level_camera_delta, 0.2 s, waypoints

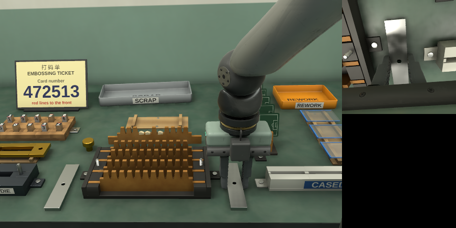R 109 426 524, 0 100 0, 100 0 -4, 28. Camera 1239, -1 47 88, 100 3 0

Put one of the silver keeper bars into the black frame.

R500496500500500500473
